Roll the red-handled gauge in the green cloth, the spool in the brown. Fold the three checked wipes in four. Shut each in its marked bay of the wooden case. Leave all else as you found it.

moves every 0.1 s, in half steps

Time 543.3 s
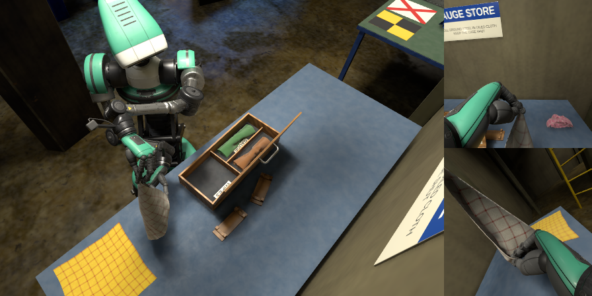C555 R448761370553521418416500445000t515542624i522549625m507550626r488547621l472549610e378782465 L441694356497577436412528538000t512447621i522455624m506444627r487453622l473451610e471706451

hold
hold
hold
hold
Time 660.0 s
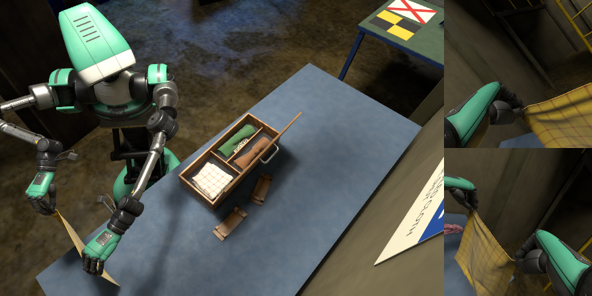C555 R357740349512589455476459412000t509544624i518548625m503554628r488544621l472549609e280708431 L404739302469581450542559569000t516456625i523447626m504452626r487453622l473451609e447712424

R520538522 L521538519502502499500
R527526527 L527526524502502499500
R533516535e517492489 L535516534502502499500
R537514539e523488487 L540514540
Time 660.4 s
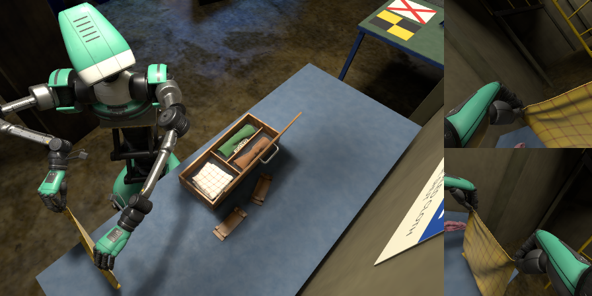C555 R362745355512589455476459412000t509544624i518548624m503554628r488544621l472549609e282709429 L409745308469581451544558569000t516456625i523447626m504452626r487453622l473451609e458710426

R540514540 L543514540502500499500
R539516538503498500500 L539516538503500497500
R535522536506498501500 L536522535
R532524533506496501500 L534526532504502499500
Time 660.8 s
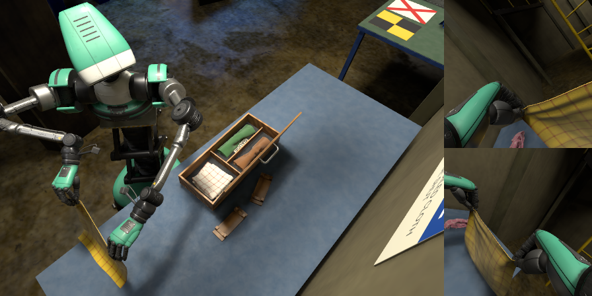C555 R370749362512589457477460411000t509544624i518548624m503554628r488544621l472549609e287708426 L417749316470582452544557569000t516456625i523447626m504452626r487453622l473451609e470708432

R532528530507496499500 L532528530
R532530530506496498500 L532530530
R531532532506496498500 L532532530503500497500
R531532532507496499500e520500486 L532534530
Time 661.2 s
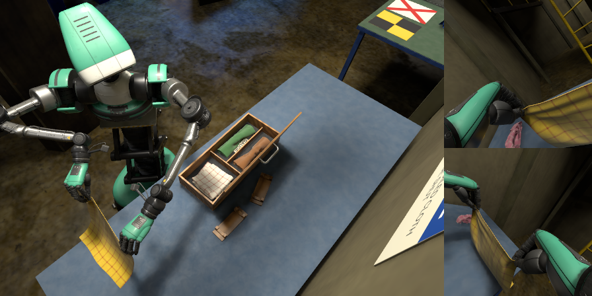C555 R377756369514591461479464409000t509544624i518548624m503554628r488544621l472549609e291709423 L423755323470583453545555570000t516456625i523447626m504452626r487453622l473451609e478709436

R530532530507496499500e527498486 L531532529503500497500
R528532529506496501500 L531534529
R528534529506496501500 L530534527503500497500
R528534529507496499500 L528536529
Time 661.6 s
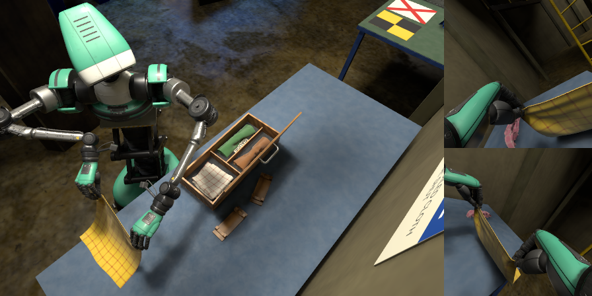C555 R383763375515593466482468407000t509544624i518548624m503554628r488544621l472549609e296710420 L429762329472584455545554571000t516456625i523447626m504452626r487453622l473451609e485712441

R528534529506496498500 L528536529504500499500
R527536527506496498500 L530536527504500499500
R527538527507496499500 L529536526503500497500
R526536525507496499500e528508487 L527538524503500497500
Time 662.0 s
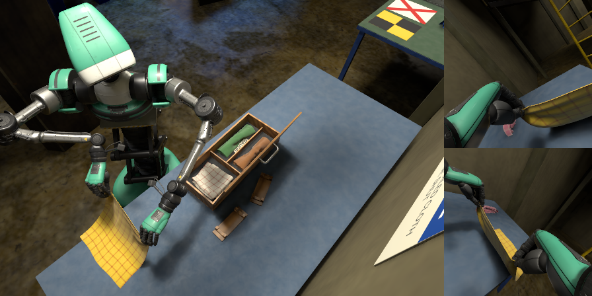C555 R389770381517594470484473405000t509544624i518548624m503554628r488544621l472549609e301713417 L435770334472586456546552572000t516456625i523447626m504452626r487453622l473451609e490715445

R524534524507496499500 L526536523
R519530521 L521530519502500499500
R514522514503498500500 L514522514502500499500
R508514509503498500500 L508512509
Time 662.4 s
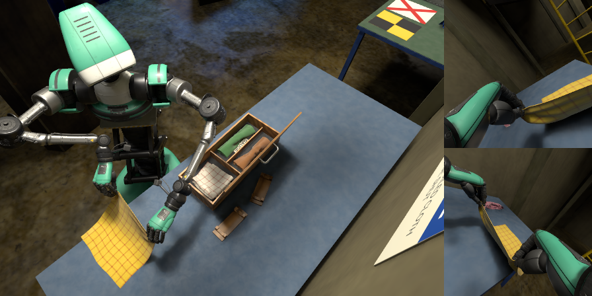C555 R392776384517595473486476404000t509544624i518547624m503554629r488544621l472549609e305715415 L439776338473586457546550573000t516456625i523447626m504452626r487453622l473451609e494718448

hold
hold
L500500500
hold
hold
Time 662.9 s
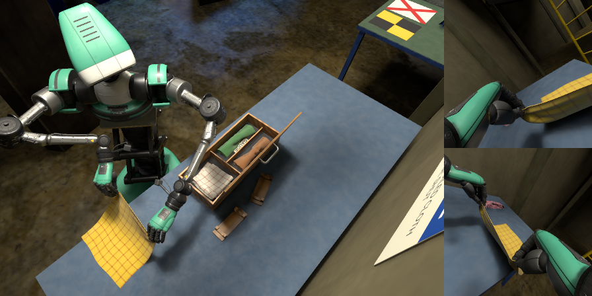C555 R393777385518595474486476404000t509544624i518547624m503554629r488544621l472549609e305715414 L439776338473586458546550573000t516456625i523447626m504452626r487453622l473451609e494719448

hold
hold
hold
hold
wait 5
